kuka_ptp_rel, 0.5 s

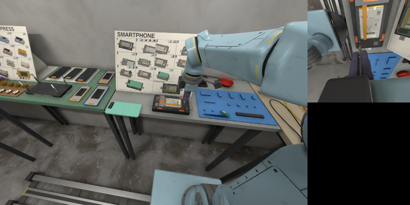R joints -3 -3 15 111 -24 85 -104, 381 111 98, 0 1 -100, 99 13 0, 7. Torso joints 258. Base. Head 8 46. Camera 19 196 427, 69 10 -72, 14 -99 0

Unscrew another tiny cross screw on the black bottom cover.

PTP_REL {A1 -1.38, A2 0.25, A3 -1.70, A4 -0.88, A5 -0.75, A6 1.25, A7 -45.92}
GRIP(0.0)
